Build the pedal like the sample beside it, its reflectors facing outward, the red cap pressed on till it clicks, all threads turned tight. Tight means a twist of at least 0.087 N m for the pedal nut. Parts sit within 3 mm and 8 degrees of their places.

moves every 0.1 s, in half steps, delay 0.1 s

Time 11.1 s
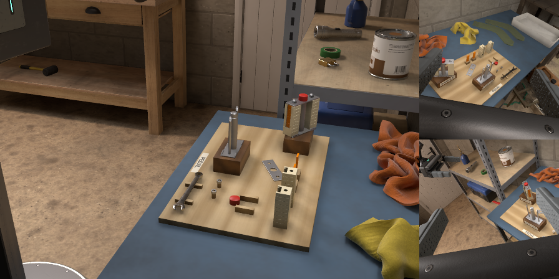C527 R440516460576523561559515421110e369520362 L498538554537529412408501462110e445564645

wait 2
L502502500498500502500
L504504498496498506500
L506508498495498508500e506508494
L508512495495498512500e507516491
L512516495491498517500e507520489
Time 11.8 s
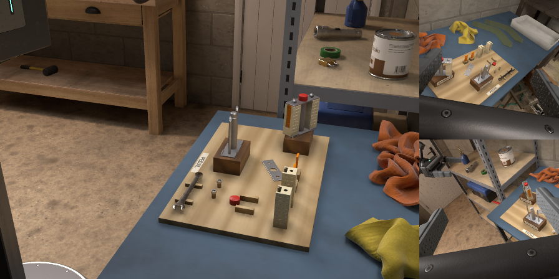C527 R440516460576523561559515421110e369520362 L499539553536529411408495461110e445565644

L513518491489496521500e509520487
L515522489488496523500e513526483
L517524483488496527500e517528481
L519528479486496531500e520530477
L518530473484498533500e522532472
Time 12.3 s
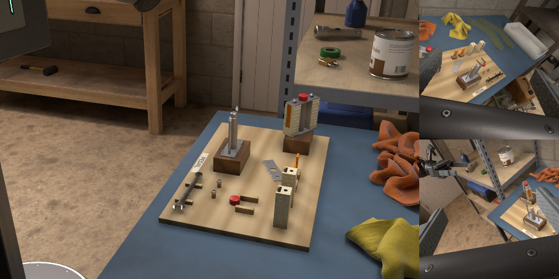C527 R440516460576523561559515420110e369520362 L503544550533527409412473460110e448571640

L518534465485500537500e526534466
L517534457487500537500e531532462
L516536449487500539500e535532457
L516538439487502541500e539532451
L515538427489506541500e542530445
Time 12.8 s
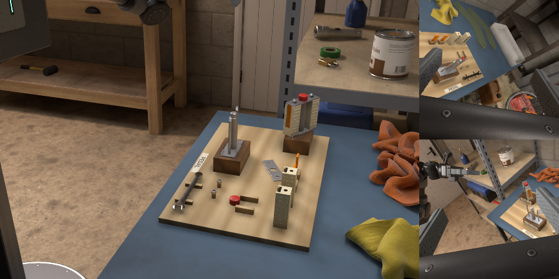C527 R440516460576523561559515420110e369520362 L507553539525524406427441466110e455579632

L512538419493508537500e548522441
L508538411496508534500e550518436
L503538402500508534500
L497538392502510532500
L490536388506512530500
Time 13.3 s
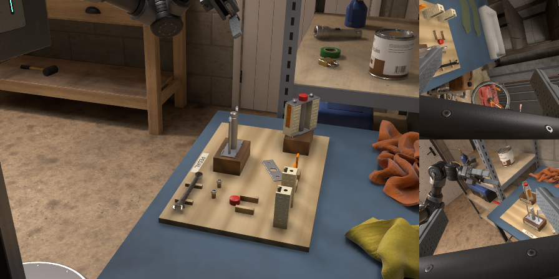C527 R440516460576523561559514420110e370520362 L510563517509526404448419473110e468585616

L484536385510514527500e557490420
L478534383516514523500e557478420
L472534386519512519500e554472416
L466534390523510514500e552464414
L465536396527510512500e550454414
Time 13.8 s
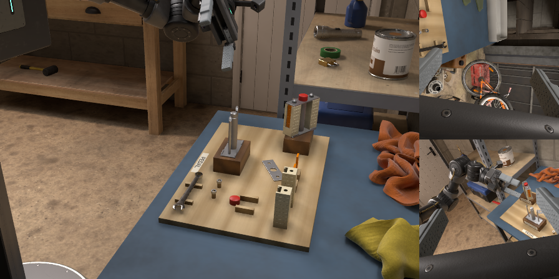C527 R440516460576523561559515420110e370520362 L504572487492538408463413468110e482582595

L465536402529508508500e546446417
L468538412532506504500e542438417
L473538426534504498500e536430419
L480538439536502494500e531424424
L489536451535498490500e525420426
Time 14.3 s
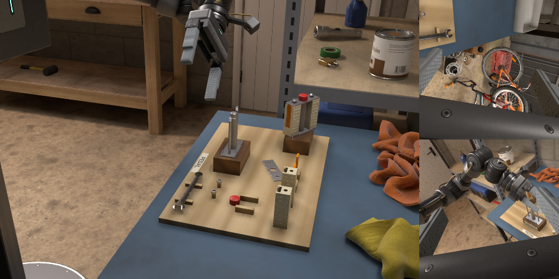C527 R440516460576523561559515420110e369520362 L496582464485561422464423447110e493568573

L499536462535496486500e519418430
L512532475535494482500e514414435
L525526486535490478500e506416443
L536518496530488476500e502418448
Re500502500 L544512505528486474500e497418452
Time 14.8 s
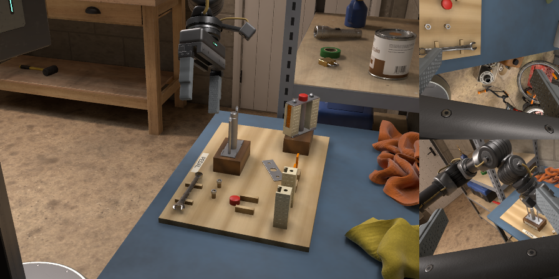C527 R440516460576523561559515421110e369520362 L499590457499583444458449425110e498547556

L551506512528484474500e493420456
L559494516526484472500e489420459
L562488522522484472500e488430467
L562480524518484471500e486434473
L560476526516486473500e484438475
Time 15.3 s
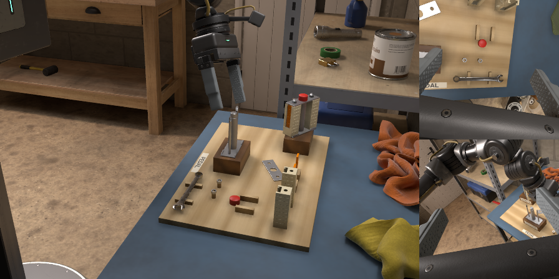C527 R440516460576523561559515421110e370520362 L513590460526590465461477411110e496527545

L558472526514486475500e485446479
L552470524512488477500e485454481
L546470523511490479500e485458485
L540474521509492481500e487466487
L533476518507492485500e489474489
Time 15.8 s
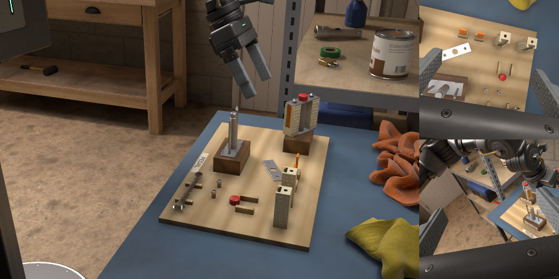C527 R440516460576523561559515421110e370520362 L527583467547585479468494405110e492514541

L525480514505494488500e491480491
L517486509503496492500
hold
L502498502
hold
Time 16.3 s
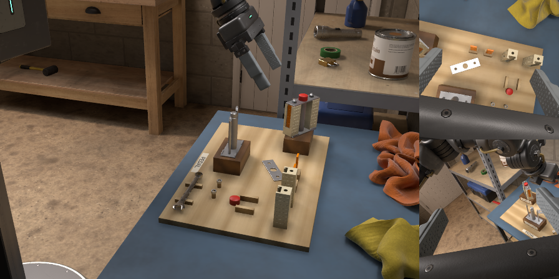C527 R440516460576523561559515421110e370520362 L532579469554582484471500404110e490510539

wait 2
B504500500
B515500500
B530500500
B540500500
B538500500
